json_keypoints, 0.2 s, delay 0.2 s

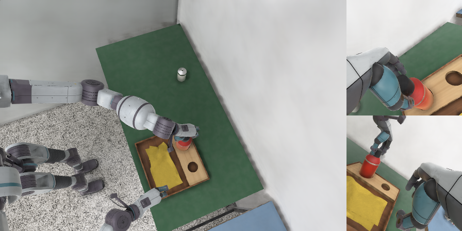R 556 -402 211, 34 2 -94, 93 9 34, 38, tips 23 18 143, 23 98 145, 9 55 92. L 797 -186 192, 0 0 -100, -100 8 0, 67, tips 21 -14 153, 30 -101 155, 6 -101 155. Base. Camera 577 -435 1387, 16 31 -94, 92 -38 4
{"right": {"points": [515.3, -405.1, 323.9, 529.3, -404.9, 201.3, 583.6, -399.7, 221.2], "thumb": [22.5, 17.9, 143.4], "index": [22.7, 97.9, 144.5], "middle": [8.5, 54.8, 92.4]}, "left": {"points": [796.7, -186.5, 312.2, 753.4, -182.7, 192.2, 839.9, -190.0, 192.2], "thumb": [21.2, -13.9, 153.2], "index": [30.0, -101.1, 154.8], "middle": [5.7, -101.1, 154.7]}, "base": [0.0, 0.0, 0.000]}

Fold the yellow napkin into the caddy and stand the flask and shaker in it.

{"right": {"points": [515.3, -405.2, 323.9, 529.3, -405.0, 201.3, 583.6, -399.7, 221.3], "thumb": [21.8, 18.0, 143.1], "middle": [8.5, 54.7, 91.9]}, "left": {"points": [796.6, -186.0, 330.7, 746.2, -181.6, 210.7, 846.9, -190.1, 210.7], "thumb": [21.2, -6.0, 153.2], "index": [30.0, -109.6, 154.8], "middle": [6.1, -110.0, 154.7]}, "base": [0.0, 0.1, 0.000]}
